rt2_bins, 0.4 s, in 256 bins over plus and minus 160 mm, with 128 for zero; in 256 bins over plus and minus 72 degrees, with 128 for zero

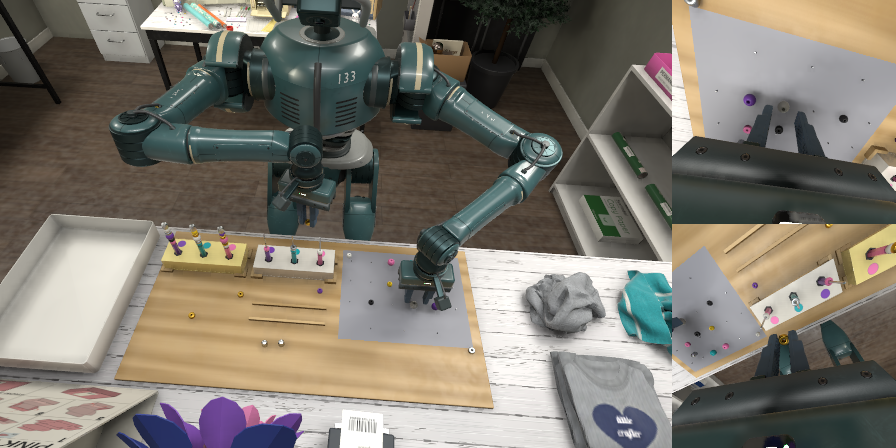R 338 -3 990, 0 0 -100, -26 -97 0, 14. L 441 262 855, 0 0 -100, 0 -100 0, 32. Base. Camera 886 74 1647, -64 -2 -77, -6 100 3

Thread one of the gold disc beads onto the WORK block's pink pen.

0 139 145 122 128 128 136 233 128 128 128 128 128 128 180 128 128 128
